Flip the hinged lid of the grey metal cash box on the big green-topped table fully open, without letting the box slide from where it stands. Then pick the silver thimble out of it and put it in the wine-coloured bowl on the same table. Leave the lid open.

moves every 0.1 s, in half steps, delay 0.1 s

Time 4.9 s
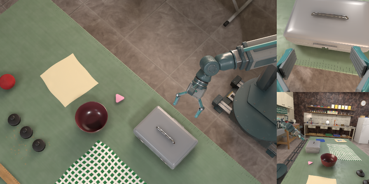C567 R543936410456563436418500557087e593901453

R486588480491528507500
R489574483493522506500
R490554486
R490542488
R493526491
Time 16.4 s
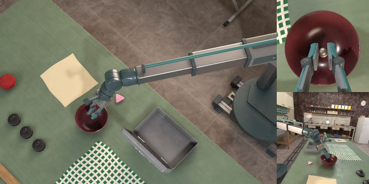C567 R440947412455582465439500579017e491899437

R489568490
R490552492
R491540495
R494526498
R496514499
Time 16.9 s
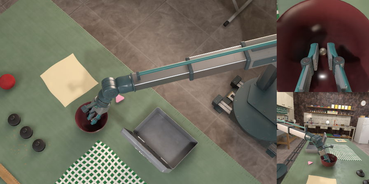C567 R438959410458585468439500579017e487909434

hold
hold
hold
R500500500500500500516
hold
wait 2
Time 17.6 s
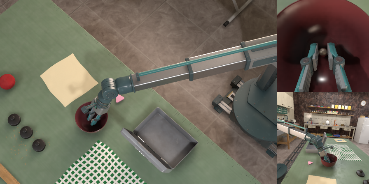C567 R438960410458585468439500579021e486910434

hold
hold
R504488501
R509466505
R513436511497500503510
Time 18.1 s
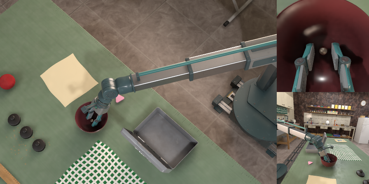C567 R438960410458585468439500579033e486910434

R520406516493500508500
R527386520488500515534
R533374525484500522500
R538376529482500525536
R542384530480500525500
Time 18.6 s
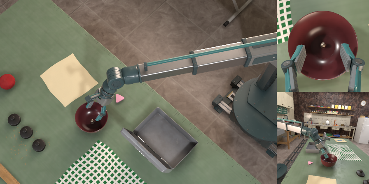C567 R443940413451579462439500579070e494897439

R537402528483500524521
R530424524485500518500
R520450516
R510472508495500507500
hold
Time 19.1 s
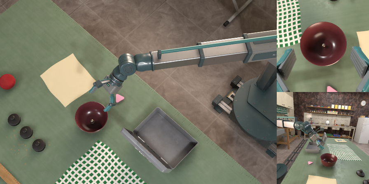C567 R449923418442568455439500579096e507886448

hold
hold
hold
hold
hold
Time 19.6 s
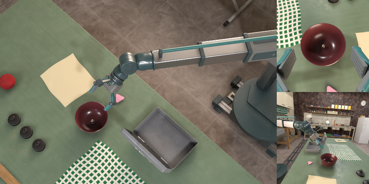C567 R449922418441567455439500579096e508885448

hold
hold
hold
hold
hold
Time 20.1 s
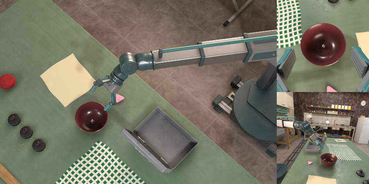C567 R449922418441567455439500579096e508885448

done
